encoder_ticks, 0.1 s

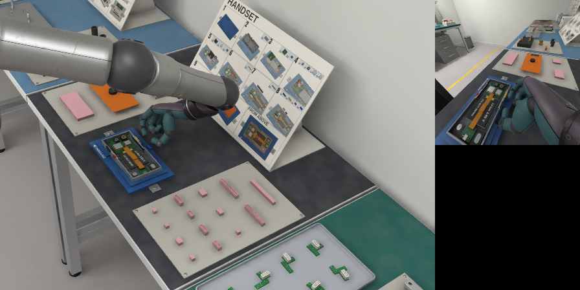R joints 26 105 54 40 -29 87 -83, 504 21 35, -60 -5 -80, -7 100 -1, 13, tips 17 27 106, 17 67 108, 6 43 74, -10 40 66, -21 39 60. Torso joints 865. Base. Camera -64 -952 979, 48 59 -64, 81 -58 7
2341,3240,2658,2505,1720,3040,1109,13,17,27,106,17,67,108,6,43,74,-10,40,66,-21,39,60,865,0,0,2048

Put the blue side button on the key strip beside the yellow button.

2335,3251,2656,2488,1719,3041,1101,13,17,27,106,17,67,108,6,43,75,-10,40,65,-21,39,60,865,0,0,2048
